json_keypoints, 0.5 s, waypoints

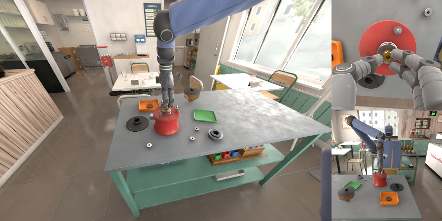R 669 -80 1019, 0 0 -100, -100 -10 0, 14, tips 0 -19 177, 15 18 178, -15 17 178. Camera 143 -15 1336, 82 -10 -57, -12 -99 0
{"arm": {"points": [669.2, -80.0, 1138.7, 686.2, -78.7, 1018.8, 652.7, -82.0, 1018.7], "thumb": [0.0, -18.8, 176.7], "index": [15.2, 17.6, 178.3], "middle": [-15.2, 17.2, 178.1]}}

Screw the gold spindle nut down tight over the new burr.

{"arm": {"points": [668.0, -77.7, 1138.6, 675.8, -62.8, 1018.6, 659.9, -93.0, 1018.7], "thumb": [0.0, -19.1, 176.8], "index": [15.2, 17.8, 178.4], "middle": [-15.2, 16.9, 178.3]}}
